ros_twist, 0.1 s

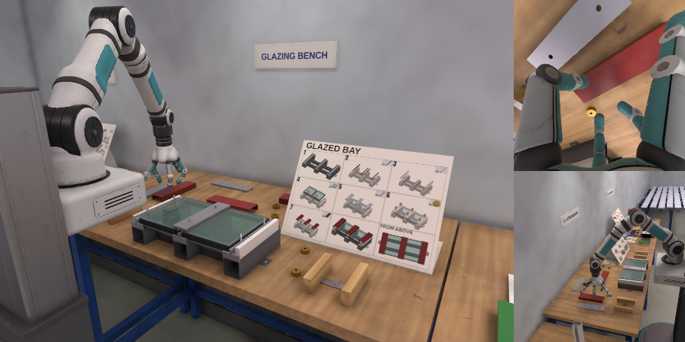R 554 250 63, -1 0 -100, 6 -100 0, 62, tips 0 -39 141, 113 -36 129, 23 31 140, -23 32 141, -111 -36 131. Base. Camera -368 -769 512, 80 52 -30, 54 -84 -2

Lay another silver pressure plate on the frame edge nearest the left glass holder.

twist: {linear: {x: 0.012, y: 0.039, z: 0.000}, angular: {x: 0.00, y: 0.00, z: 0.00}}
gripper: {position: 0.062}
thumb: {thumb_x: 0.000, thumb_y: 0.000, thumb_z: 0.000}
index: {index_x: 0.000, index_y: 0.000, index_z: 0.000}
middle: {middle_x: 0.000, middle_y: 0.000, middle_z: 0.000}
ring: {ring_x: 0.000, ring_y: 0.000, ring_z: 0.000}
little: {little_x: 0.000, little_y: 0.000, little_z: 0.000}
cmd_vel: {linear: {x: 0.000, y: 0.000}, angular: {z: 0.00}}
